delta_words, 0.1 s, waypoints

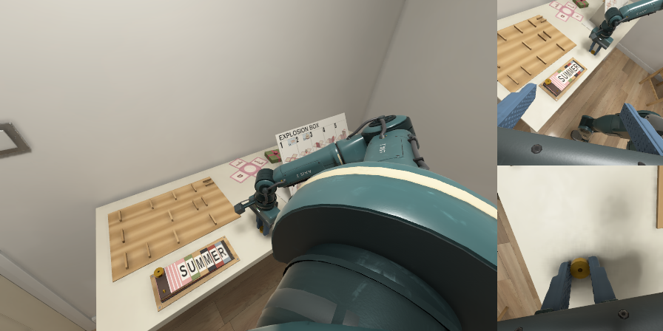R 49 559 416, 0 100 -1, -58 1 81, 24. L -280 233 66, 46 61 65, 87 -14 -48, 110. Base. Camera 570, 0 57 82, 100 0 0

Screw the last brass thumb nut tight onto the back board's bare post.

R tipaway 0 close 7 L up 1 B500500500
